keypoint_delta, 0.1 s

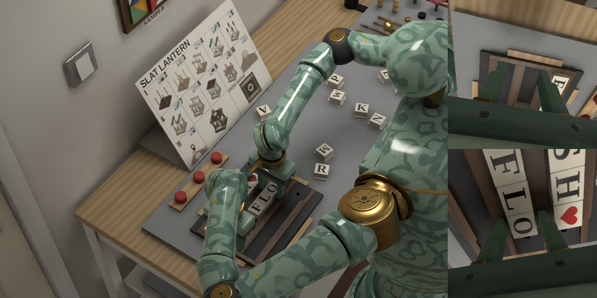R 50 1408 1048, 0 100 1, -81 0 58, 44. L -54 1336 846, 0 100 1, -81 0 59, 44. Base. Camera 1457, -4 76 64, 100 5 0

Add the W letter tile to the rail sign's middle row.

R500492500 L500500500
